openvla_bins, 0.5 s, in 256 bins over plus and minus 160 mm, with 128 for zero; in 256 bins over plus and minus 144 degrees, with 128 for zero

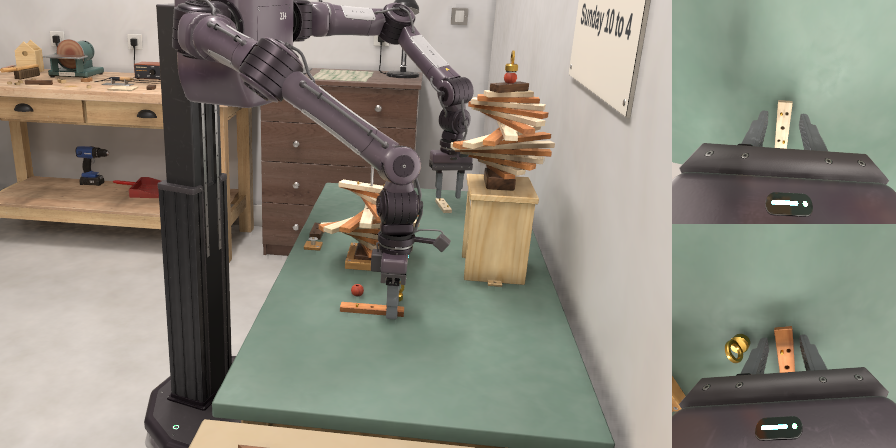R 111 161 1344, -2 94 34, -13 34 -93, 44. L 313 -85 1915, -2 94 35, -100 1 -9, 44. Base. Camera 627, 2 -94 -34

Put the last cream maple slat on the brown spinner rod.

128 128 128 128 128 128 9 128 128 128 128 128 128 102 128 128 128
